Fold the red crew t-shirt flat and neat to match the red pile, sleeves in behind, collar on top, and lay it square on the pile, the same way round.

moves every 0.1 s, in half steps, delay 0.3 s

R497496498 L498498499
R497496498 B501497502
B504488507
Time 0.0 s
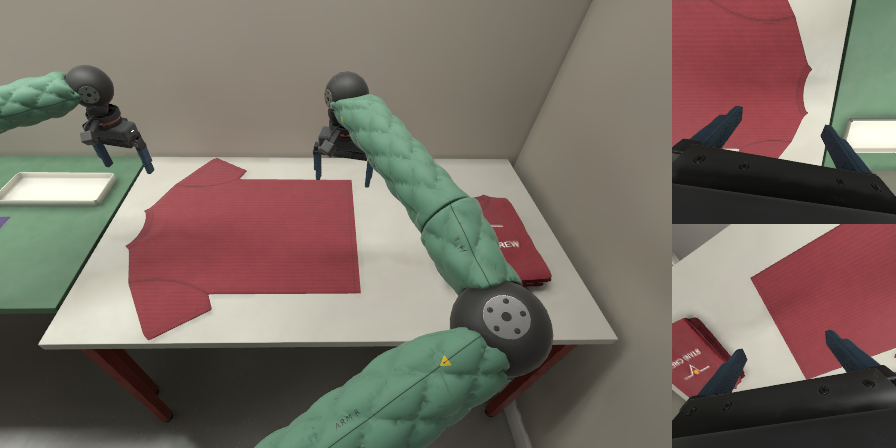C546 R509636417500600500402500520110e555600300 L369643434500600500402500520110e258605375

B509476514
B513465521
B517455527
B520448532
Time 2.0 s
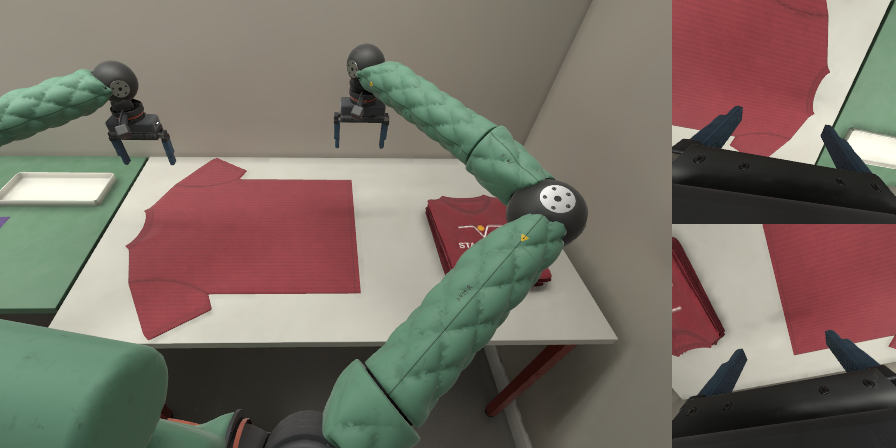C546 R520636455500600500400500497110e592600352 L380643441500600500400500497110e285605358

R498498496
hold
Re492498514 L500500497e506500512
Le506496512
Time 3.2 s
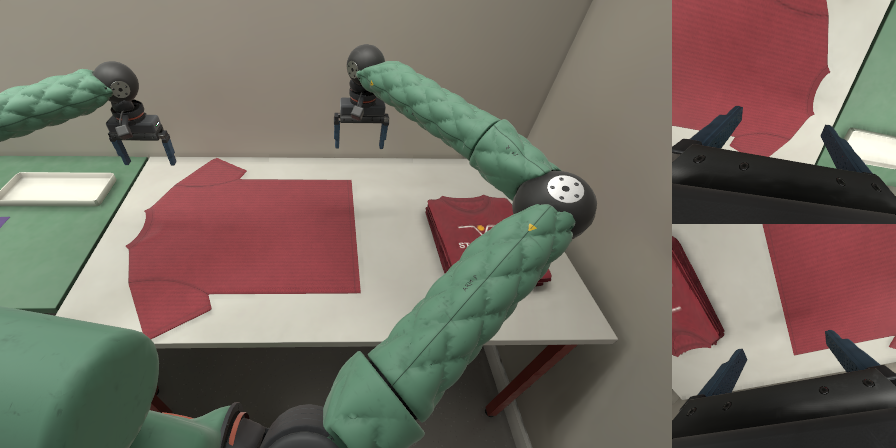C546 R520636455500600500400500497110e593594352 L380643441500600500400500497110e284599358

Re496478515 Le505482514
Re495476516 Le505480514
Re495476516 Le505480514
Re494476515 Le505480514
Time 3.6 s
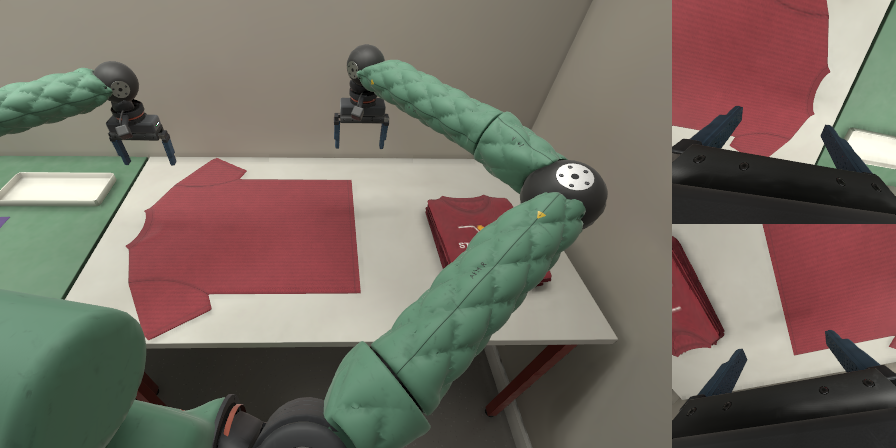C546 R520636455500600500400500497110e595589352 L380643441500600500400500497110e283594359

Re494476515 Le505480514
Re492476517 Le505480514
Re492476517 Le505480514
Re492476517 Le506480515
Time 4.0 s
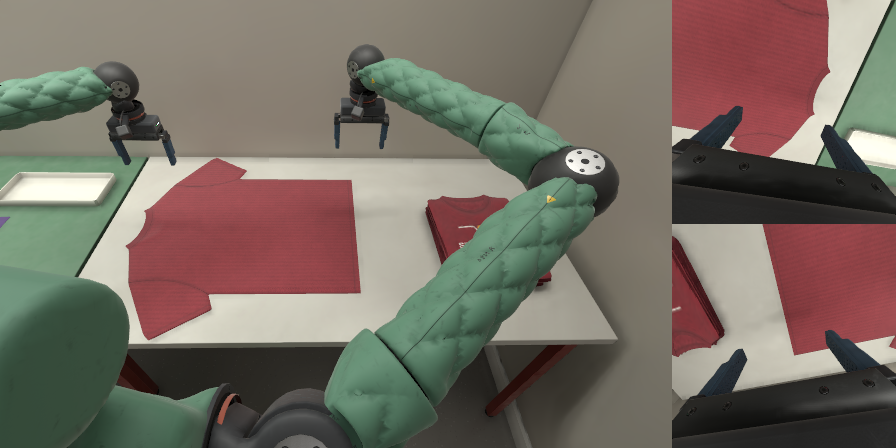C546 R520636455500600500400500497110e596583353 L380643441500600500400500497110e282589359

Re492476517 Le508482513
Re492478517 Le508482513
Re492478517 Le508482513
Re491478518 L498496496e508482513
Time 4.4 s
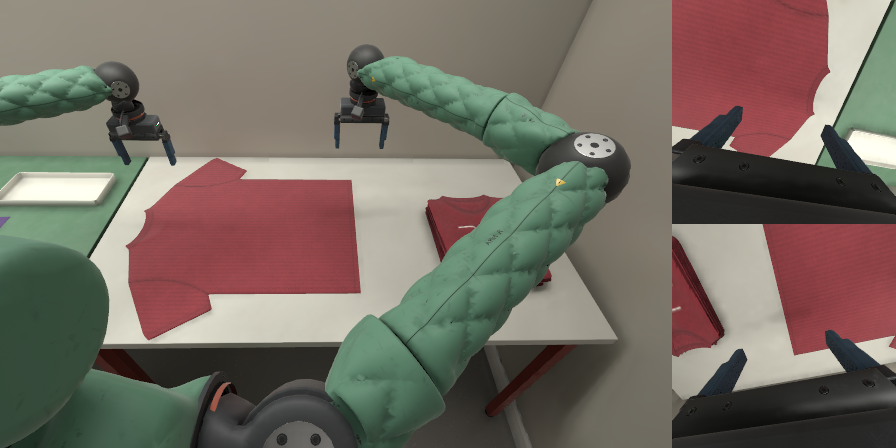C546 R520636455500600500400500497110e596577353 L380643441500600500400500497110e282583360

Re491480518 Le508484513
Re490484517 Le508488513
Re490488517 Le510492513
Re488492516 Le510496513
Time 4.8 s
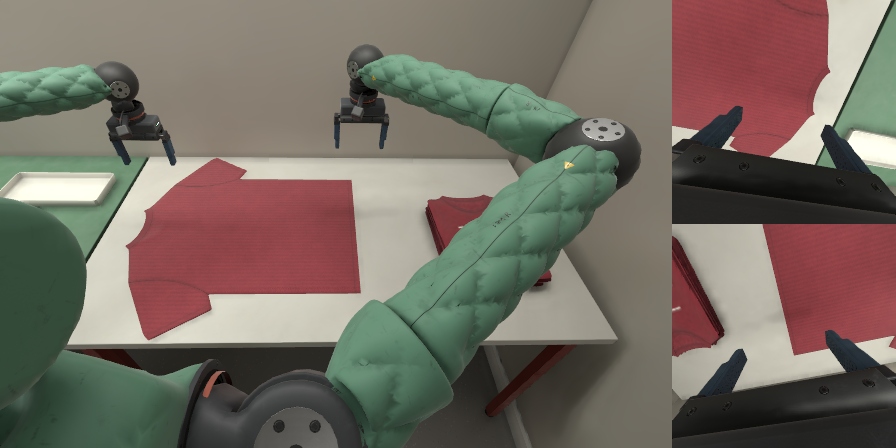C546 R520636455500600500400500497110e597572354 L380643441500600500400500497110e281578361

Re488494516 L498494499e510496513
R498494496 Le509500512
hold
hold
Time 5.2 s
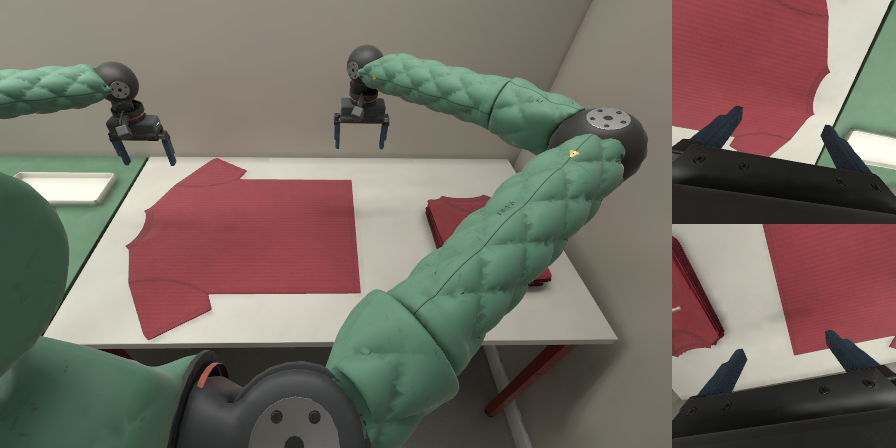C546 R520636455500600500400500497110e597569354 L380643441500600500400500497110e281576361

hold
R498494499
hold
hold
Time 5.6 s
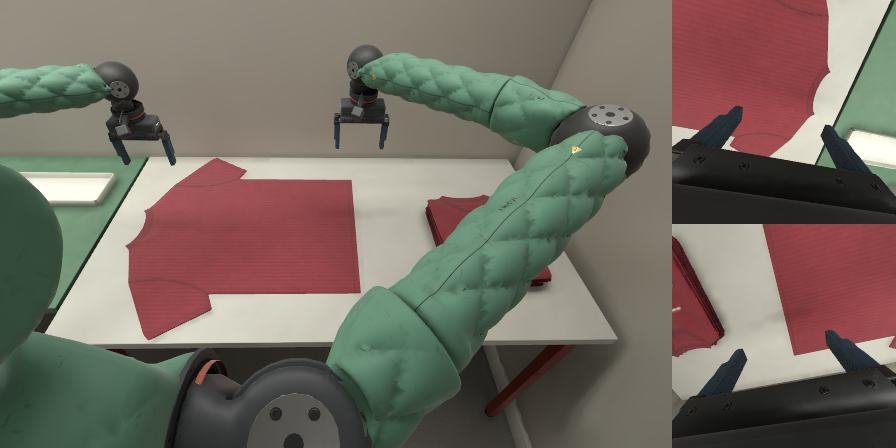C546 R520636455500600500400500497110e597568354 L380643441500600500400500497110e281576361

R499500492500504500460 L500500490500504500460
R498506486500508500460 L503506482500508500460
R497514478500512500460 L503512472500514500460
R497520470500518500460 L505518464500518500460
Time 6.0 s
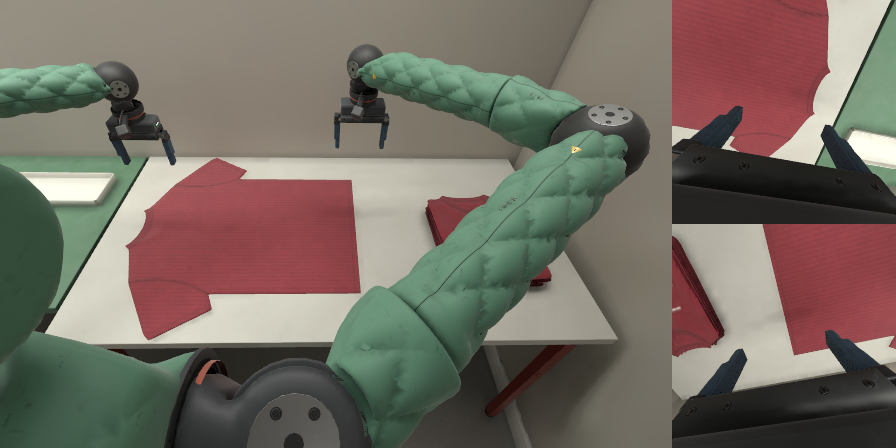C546 R520636455500600500400500498107e597568354 L380643440500600500400500498107e281576361

R498528463500524500473 L507526450500524500470
R497534458500528500500 L511532443500528500500e494516498
R496542449500534500500 L512536434500534500500e491518496
R497544445500536500500 L513538430500536500500e489522494
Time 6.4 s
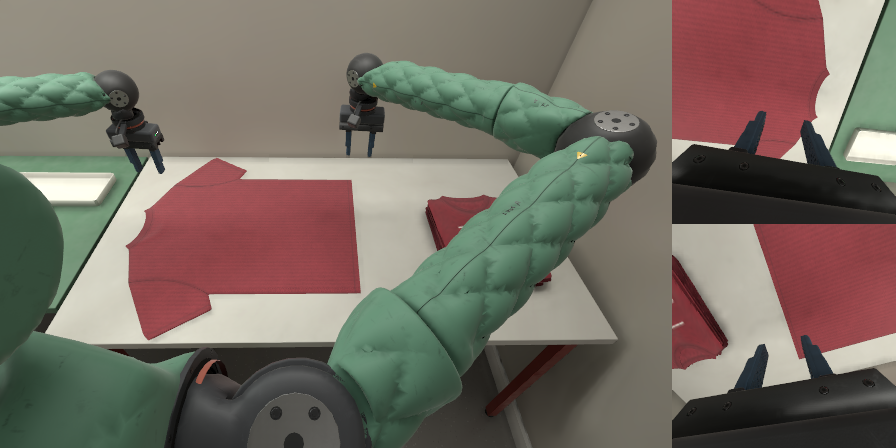C546 R520641450500600500401500511040e600570352 L382648433500600500401500511040e279578359

R496546442500538500500 L511542426498538499500e489526494
R496546442500540500500 L514542422498538499500e491526496
R495546444500538500500 L514542425500538500500e494522498
R496550442500538500500 L514544425500538500500e494522498
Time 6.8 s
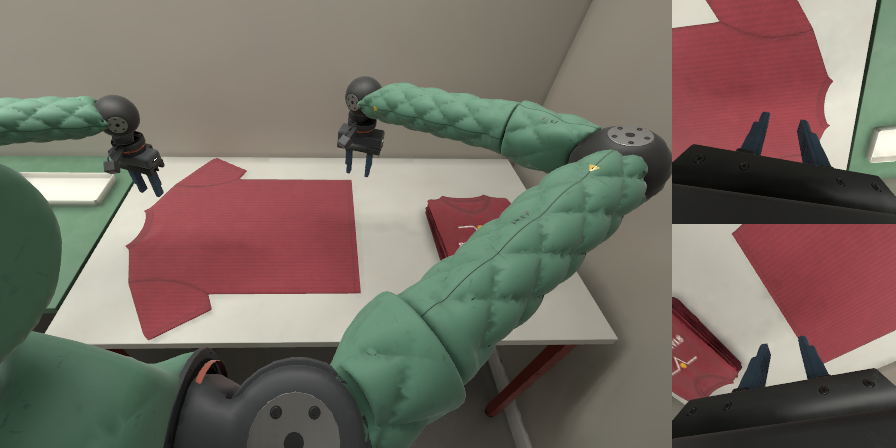C546 R519652437500600500408500540040e605573347 L385657417500600500408500540040e276581357

R496548442500538500500 L514542425500538500500e496522499
R496546442500538500500 L514540425498538499500e499524502
R496548442500538500500 L512542424498540499500e499522502
R495546444500538500500 L512542424500540500500
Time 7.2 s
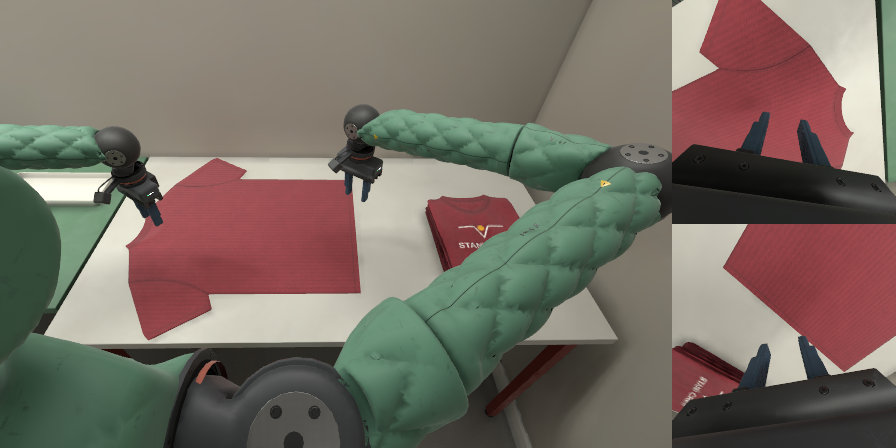C546 R519662427500600500421500561040e609577342 L388666404500600500420500561040e274585355

R496546442500538500500 L512542424500538500500
R495548441500538500500 L514542425500538500500
R496548442500538500500e504518495 L513542427500538500500
R495546444500538500500e502516497 L514542425498538499500
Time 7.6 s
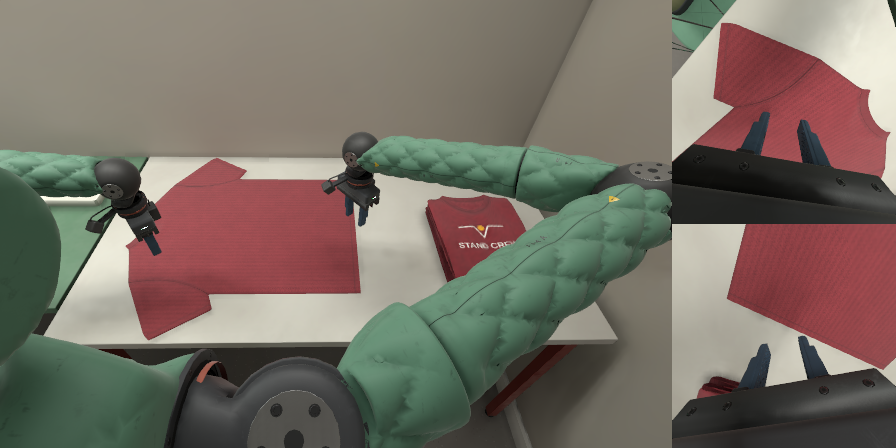C546 R518672415500600500441500581040e612582337 L391675388500600500441500581040e273590355

R495548444500538500500e506518495 L512544424498538499500
R496546442499538502500 L513540427500538500500
R497544445499536502500 L511540428500536500500
R497540450500532500500 L510536437500532500500
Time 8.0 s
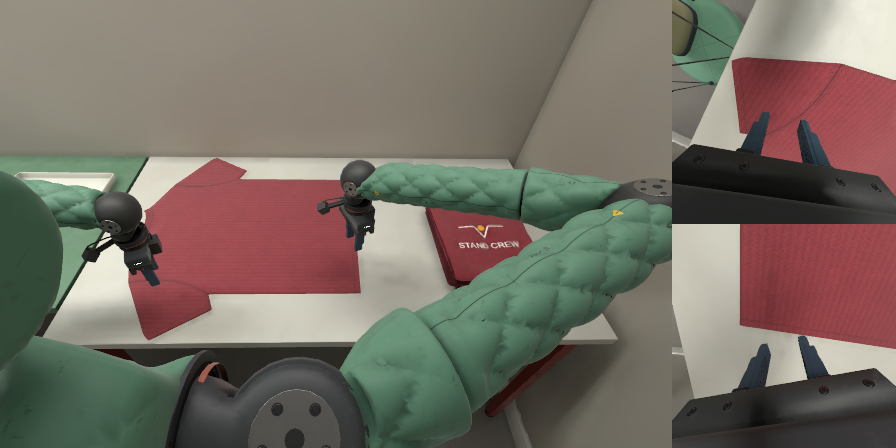C546 R518683404500600500465500594040e614586334 L394684373500600500465500594040e274595356

R497532460500526500500 L509528449500526500500e514518515
R496524469500520500500e498512506 L506520459500520500500e512510517
R497516478500516500500 L503516470500514500500
R496508485500510500500 L501510478500510500500
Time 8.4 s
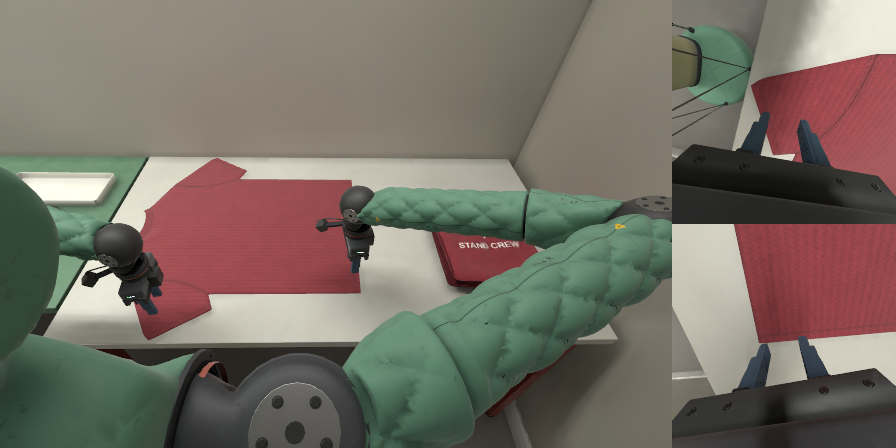C546 R517693393500600500490500599040e617591330 L397693359500600500490500600040e276600359

R498506489 L500506487
hold
hold
hold
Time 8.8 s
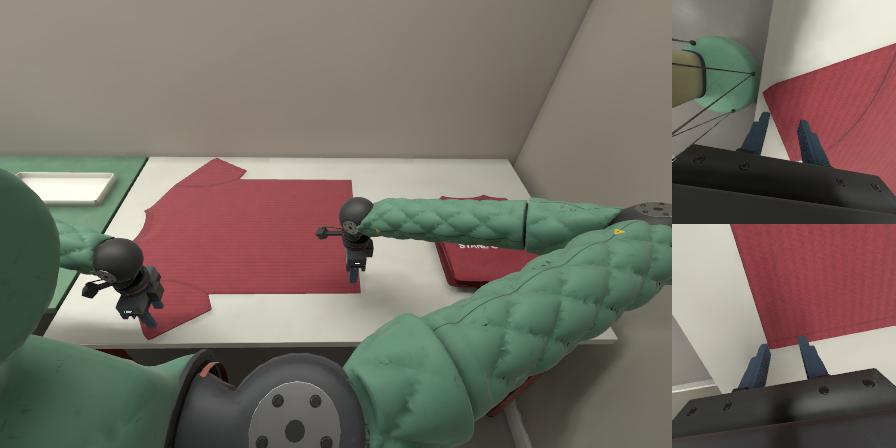C546 R517695390500600500496500600040e617592330 L397695356500600500496500600040e278602360

hold
hold
R498494496 L498496496
R498492496
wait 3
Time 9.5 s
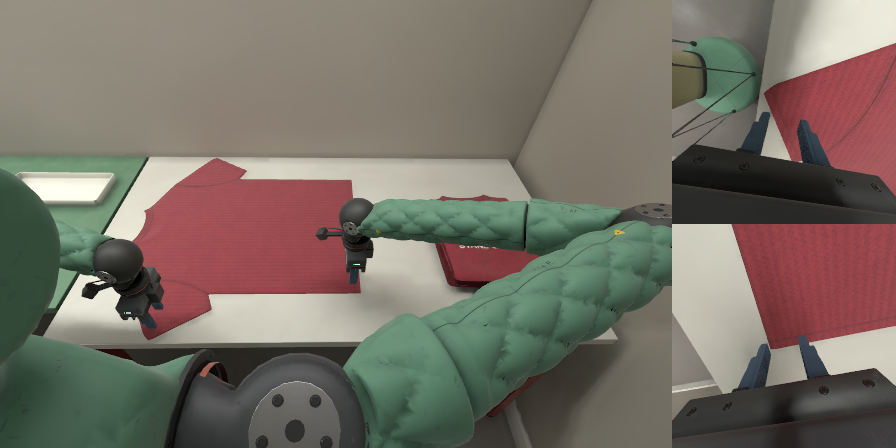C546 R517695390500600500496500600040e617591329 L397695355500600500496500600040e278602360

R498502499 L498502499
R498508499 L497508500
R498516499 L496516499
R501522498e492520514 L496522499
R503526500e496530509 L497528500
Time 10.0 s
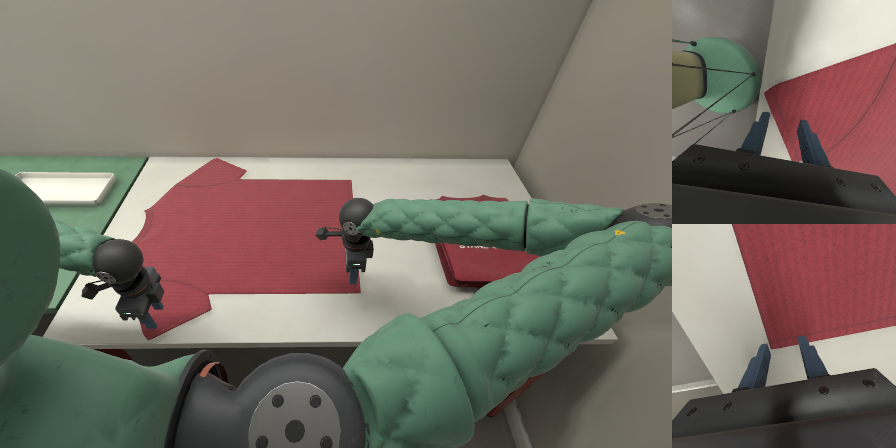C546 R517696390499600500496500600040e617592330 L397696356500600500496500600040e278602360

R503530500e493530512 L497532500
R500528500 L496530499
R500524500 L494526501
R498518499 L496518499
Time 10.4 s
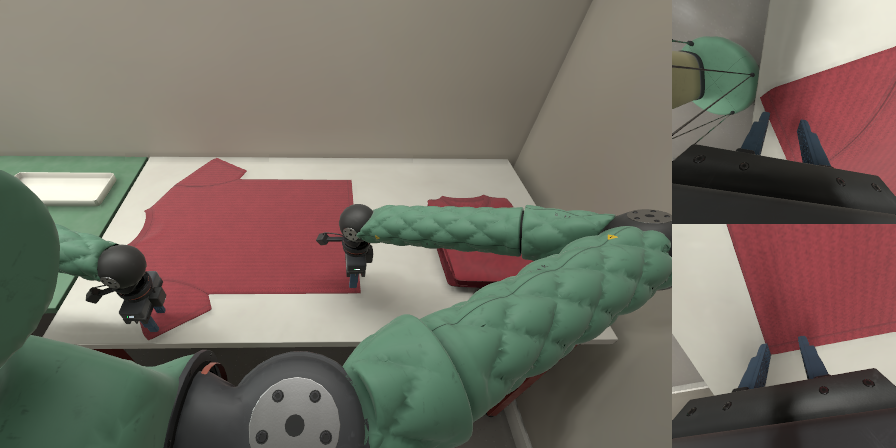C546 R518702390500600499496501600040e617596330 L397702356500600500496500600040e278606360

R498510499501502498500 L498510499
L498504499
R501502498500500500500
L498504499
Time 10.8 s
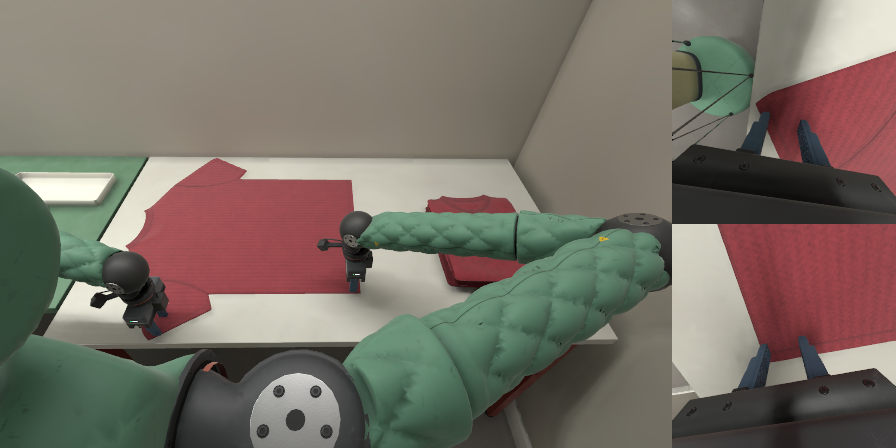C546 R518706391500600500496500600040e616598332 L396706356500600500496500600040e278608360

hold
hold
hold
hold
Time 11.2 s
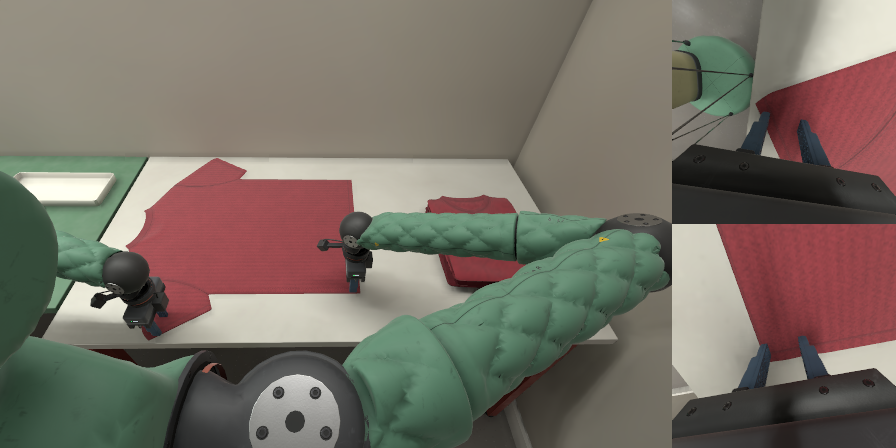C546 R518706391500600500496500600040e616598332 L396706356500600500496500600040e278608360

R500502497498500499497 L498504499500500500497
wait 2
L498504499500500500497
hold
L497504498500500500497
R500502497500500500497
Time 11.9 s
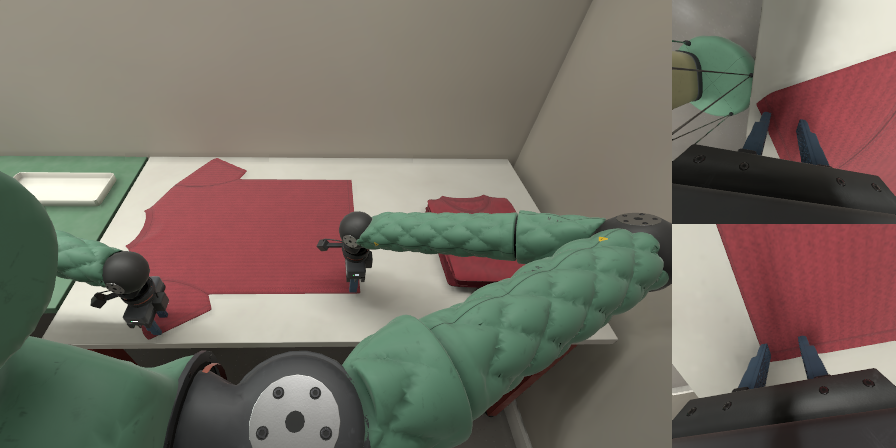C546 R518706391500600500496500600040e616598332 L396706356500600500496500600035e278608360

L498504496500500500497
R500502497500502500497
L498504499500500500497
R500502497498500499497
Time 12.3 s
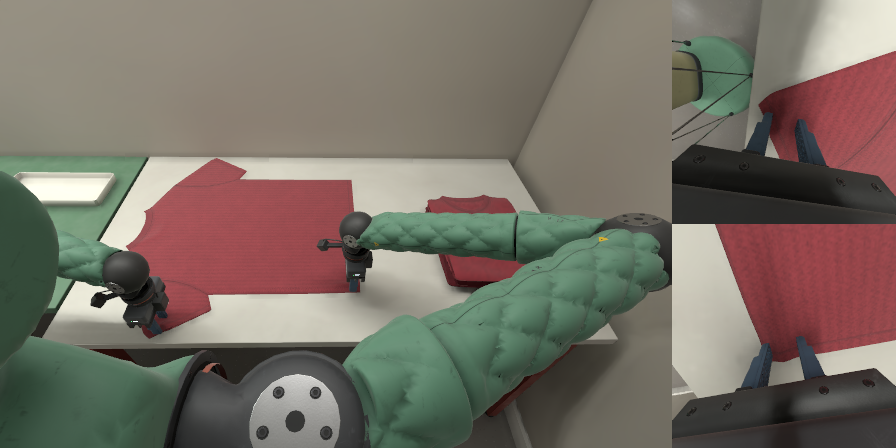C546 R518706391500600500496500600035e616598332 L396706356500600500496500600030e278608360

L498504499500500500497
R500502497498500499497
L498504496500500500497
R500502497500500500497
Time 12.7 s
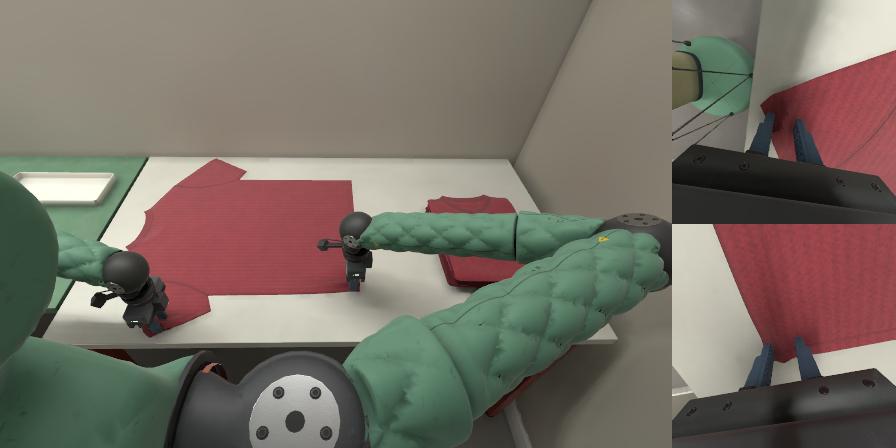C546 R518706391500600500496500600027e616598332 L396706356500600499496501600025e278608360

L500504497500500500497
R498502496500500500497
L498504499500500500497
R500502497499500502497
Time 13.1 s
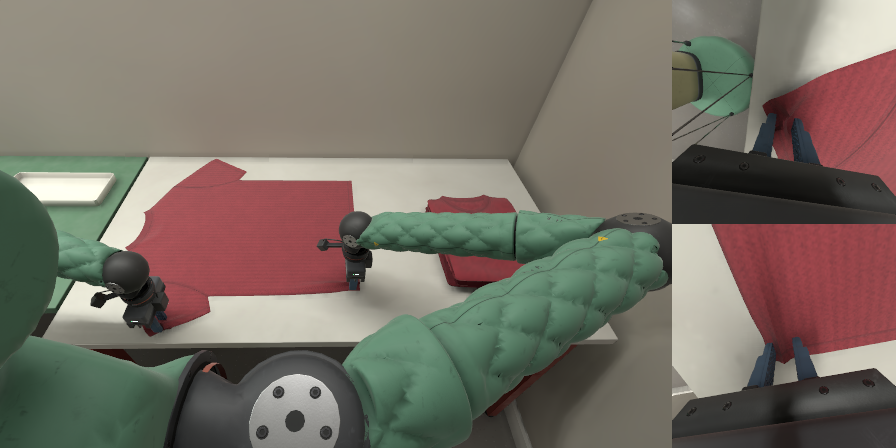C546 R518706391500600500496500600025e616598332 L396706356500600499496501600021e278608360

L497504498500500500497
R500502497498502499497
L498504499500500500497
R500502497500500500497
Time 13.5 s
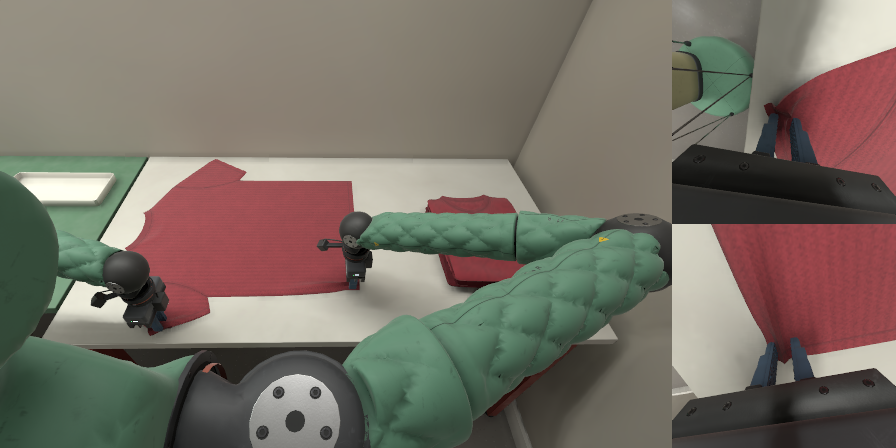C546 R518706391499600500496500600020e616598331 L396706356500600499497501600016e278608360

L500504497500500500497
R501502496500500500497 L498504496
L497504498501500498497
R500502497498500499497
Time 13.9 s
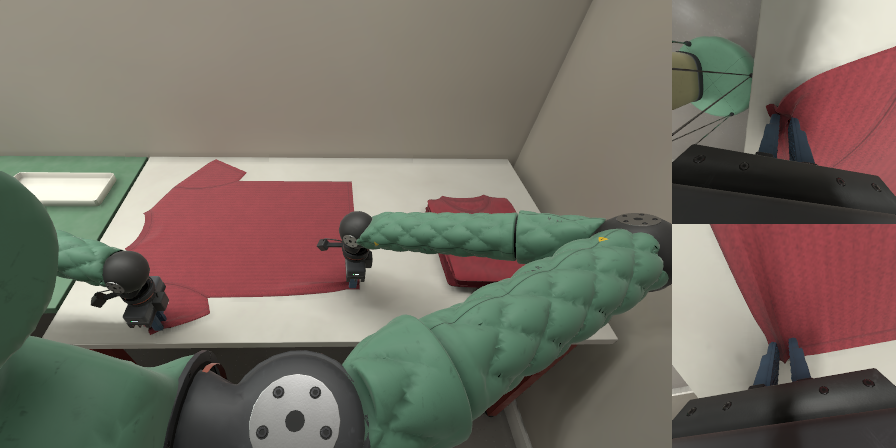C546 R518706391500600500496500600015e616598331 L396706356500600499497501600012e278608360

L500504497500500500497
R500502497500500500497
L498504499
R500502497500500500497
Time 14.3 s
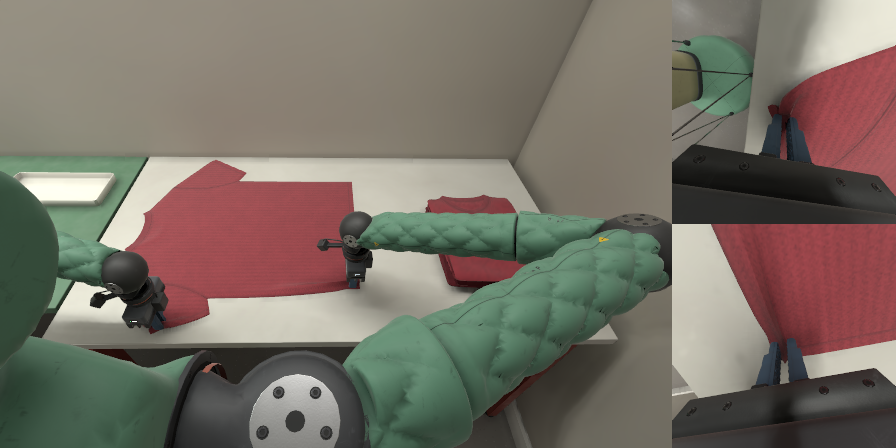C546 R518706391500600500496500600011e616598332 L396706356500600500497500600006e278608359

hold
hold
hold
R499500494497500500500 L499502494500500500490
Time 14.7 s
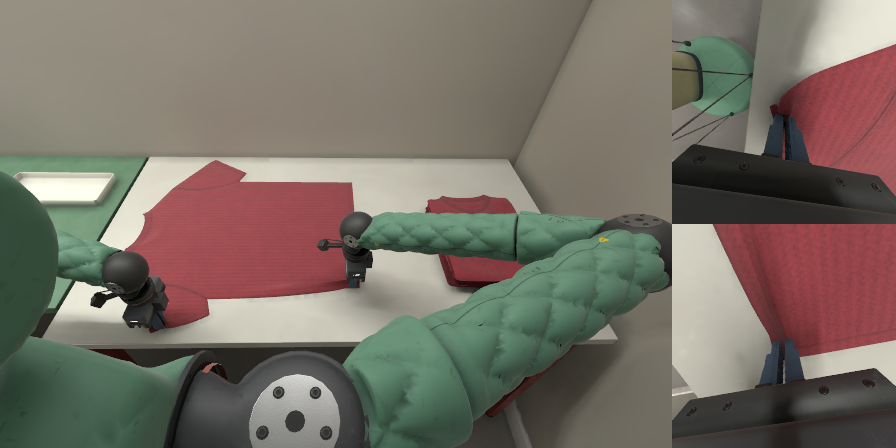C546 R518706391500600500496500600005e616598331 L396706356500600499497501600006e278608360

R500498490496500499490 L498498489497500500500
R499494484491500498500 L499494484493500500500
R498490479488500499500 L500490480488500499500
R500490477487500500500 L500488477487500500500e504490505
R500490477487502500500 L498488476487500500500e504488505
R500492477488502499500 L500490477488500499500
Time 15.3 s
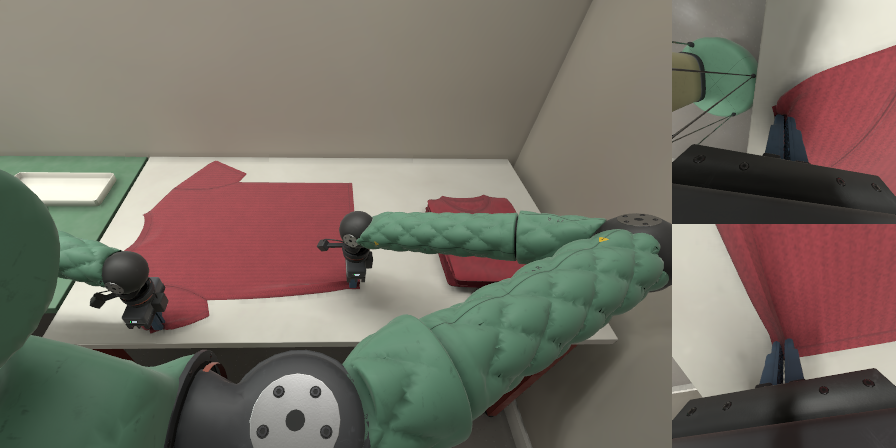C546 R518705389500600496496504600005e616598332 L396705355500600496497504600004e278608359

R500494480488500499500 L500490480488500499500
R498492486488500499500e489494522 L498486486488500499500
R499490492488500499500e489492522 L498480493488500499500e501494498
R498486499491500498500e490492520 L498464503490500500500e498482499
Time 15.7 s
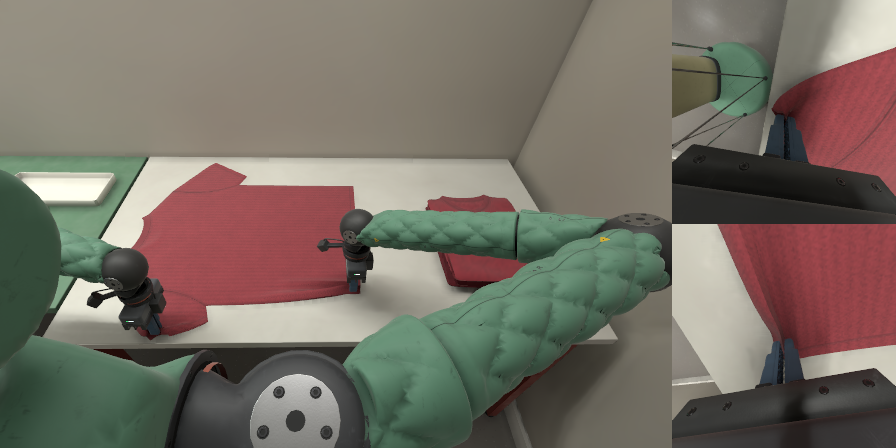C546 R518704385500599487497513599005e616598331 L396703350501599487497513599004e278606360

R499482502493500500500e491496516 L498450513493500500500e497470498
R498474506493500500500 L499434522493500500500e497458498
R498476506493500500500 L498436523493500500500e497462498
R497476510493500500500 L498436526493500500500
